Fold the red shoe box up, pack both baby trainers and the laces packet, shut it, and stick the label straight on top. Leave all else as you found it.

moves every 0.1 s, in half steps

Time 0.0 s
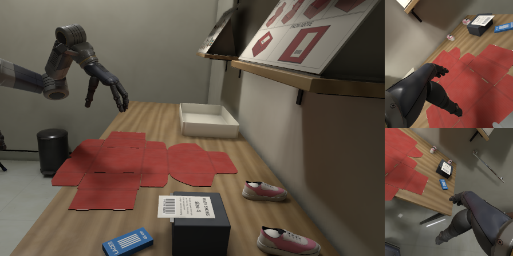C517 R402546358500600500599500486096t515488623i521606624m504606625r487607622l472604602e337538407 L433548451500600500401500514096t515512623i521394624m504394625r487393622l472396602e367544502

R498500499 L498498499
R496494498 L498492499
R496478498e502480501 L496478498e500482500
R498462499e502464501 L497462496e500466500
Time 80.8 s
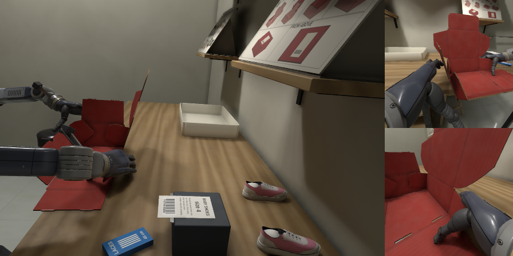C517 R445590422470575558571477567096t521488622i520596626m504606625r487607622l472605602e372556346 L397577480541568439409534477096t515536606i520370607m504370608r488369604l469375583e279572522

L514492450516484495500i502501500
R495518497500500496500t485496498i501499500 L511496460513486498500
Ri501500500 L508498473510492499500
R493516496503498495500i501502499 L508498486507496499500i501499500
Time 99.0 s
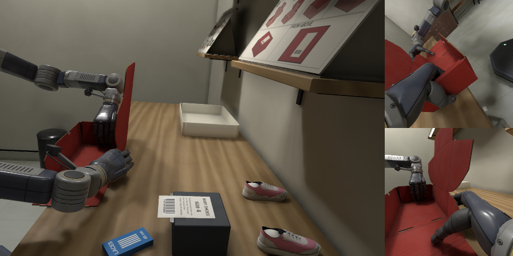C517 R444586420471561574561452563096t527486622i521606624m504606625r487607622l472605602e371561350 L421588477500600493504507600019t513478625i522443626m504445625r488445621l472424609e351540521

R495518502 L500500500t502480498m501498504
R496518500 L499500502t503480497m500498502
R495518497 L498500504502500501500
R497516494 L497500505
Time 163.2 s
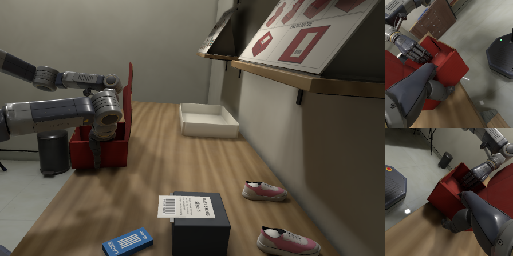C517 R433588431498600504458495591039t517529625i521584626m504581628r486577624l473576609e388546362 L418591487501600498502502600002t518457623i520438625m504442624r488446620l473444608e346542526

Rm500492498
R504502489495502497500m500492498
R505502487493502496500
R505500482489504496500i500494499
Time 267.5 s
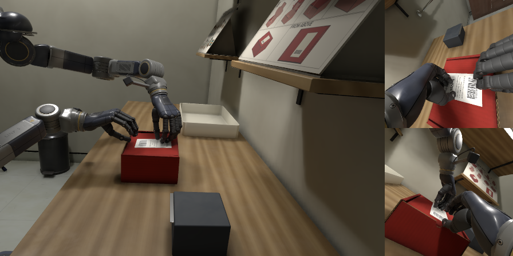C517 R457566439575565510565424509017t515531624i521563625m505563625r487563622l472566609e373585365 L480569446496600495435501576022t515471625i521435625m503432626r488434621l473432609e410525521

R484472441498496512500 L467490493
R482462421497494514500 L460492494503500504500m501493502
R486460410498492515500 L463502496503500504500m501500500
R494462403498490517500 L471508498m500512497
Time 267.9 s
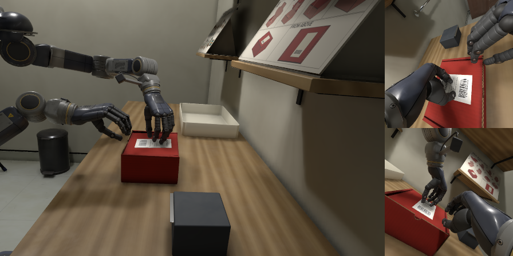C517 R454561426568572512571431512017t515531624i521563625m505563625r487563622l472566609e353586371 L474568445494600497435499576029t515471625i521435625m504420630r488434621l473432609e408524524

R505470400495486518500 L487516499m500514496
R513476402493482517500 L498518499m500514495
R516480408496482516500e566494434 L500518500m500509497
R513484423497484514500e563488423 Lm500506498
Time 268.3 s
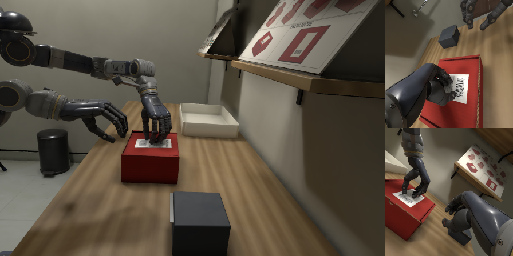C517 R456554402556582516578442523017t515531624i521563625m505563625r487563622l472566609e361586364 L472570444494600496435499576020t515471625i521436625m504436624r488434621l473432609e408525524

R508488445497488510500 L495512504503500504500m500503500
R504492468498492508500 L494508503
L487500502m500497502e502490501
R498500499 L477492501e499484506
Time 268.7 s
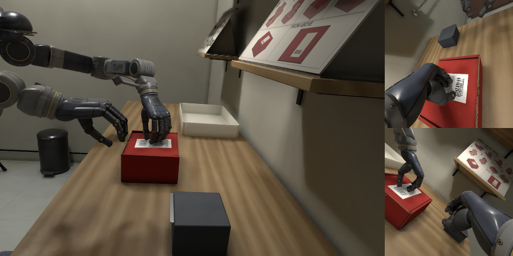C517 R457552393549585518580447529017t515531624i521563625m505563625r487563622l472566609e368583354 L471570445493600497435498576020t515471625i521435625m504439624r488434621l473432609e407525525

L464486499i500501500m500496501
L461486497
L467498498m500499500
L477510496
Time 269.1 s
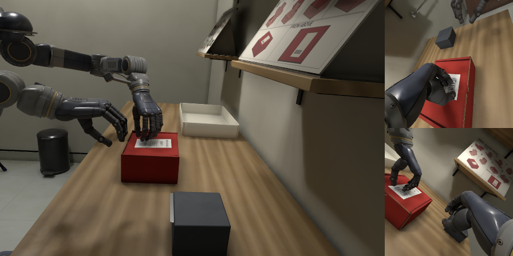C517 R457552394550585518580447529017t515531624i521563625m505563625r487563622l472566609e368583355 L464568444493600498435497576021t515471625i521435625m504435625r488434621l473432609e405523528

L489516499
L496516500
L497512501
L497512501
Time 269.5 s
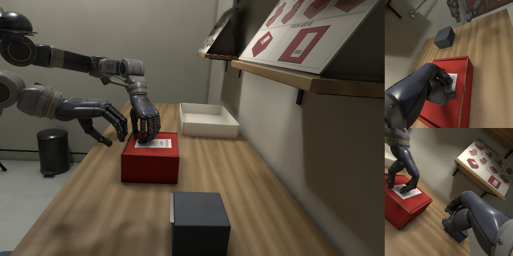C517 R457552394550585518580447529017t515531624i521563625m505563625r487563622l472566609e368583355 L463570444493600497435498576020t515471625i521436625m504436624r488434621l473432609e404525528

L496512503
L496506503i500499500m500498502
L496494503
L496478507m500498502
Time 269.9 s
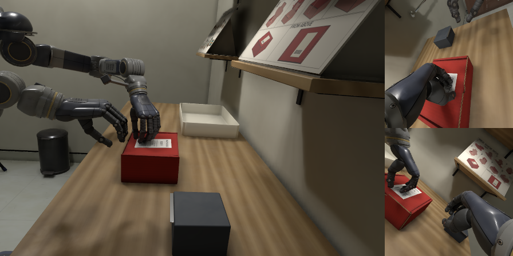C517 R457553394549585518580447529017t515531624i521563625m505563625r487563622l472566609e368583355 L463569444493600498435497576021t515471625i521435625m504435626r488434621l473432609e404525528

L496456516500500500500e497472510
L493444533499500497500
L489448553497500496500m500501499
L485458572495500497500
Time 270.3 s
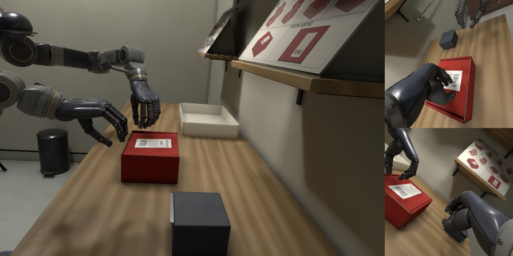C517 R457552394550585518580447529017t515531624i521563625m505563625r487563622l472566609e368584354 L461559451494600497435499576021t515471625i521435625m504435626r488434621l473432609e400520533

L488466585495500497500e444504544
L487470589495500497500e441506541
L486470588496502495500e441508536
L484472587496502495500e441510532
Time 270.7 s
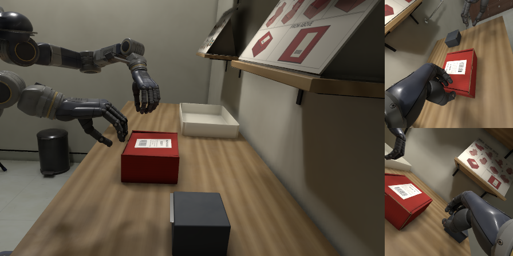C517 R457552394549585518580447529017t515531624i521563625m505563625r487563622l472566609e368583355 L458552473498600492436505577021t515471625i521435625m504435625r488434621l473432609e387522543

L487474582495500497500e451512523
L490478568495500497500e458508518
L492484548
L493490528
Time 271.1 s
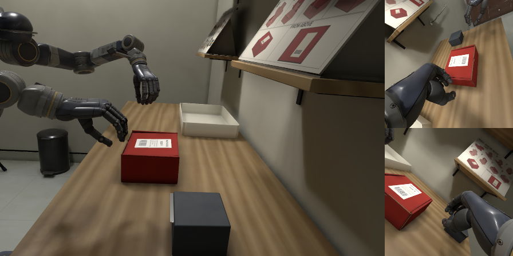C517 R457552394550585518580447529017t515531624i521563625m505563625r487563622l472566609e368583355 L457548485500599489436509576021t515471625i521435625m504435625r488434621l473432609e377523547

L497494510500500500500
hold
hold
hold
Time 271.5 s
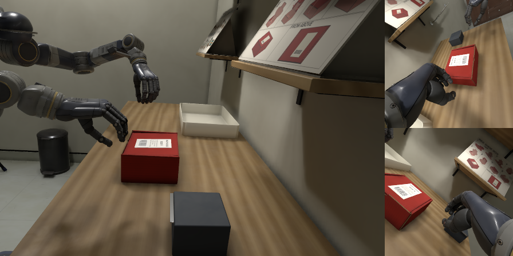C517 R457552394549585518580447529017t515531624i521563625m505563625r487563622l472566609e368583355 L457547487500599489436509576021t515471625i521435625m504435625r488434621l473432609e377524547

hold
hold
hold
hold
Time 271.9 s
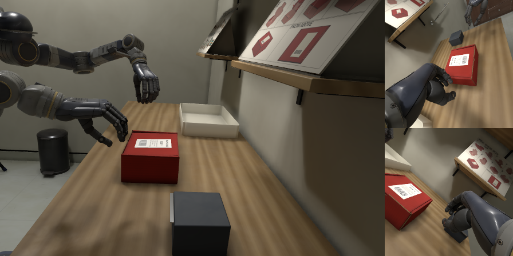C517 R457552394550585518580447529017t515531624i521563625m505563625r487563622l472566609e368583355 L457547487500599489436509576021t515471625i521435625m504435625r488434621l473432609e377523547

done
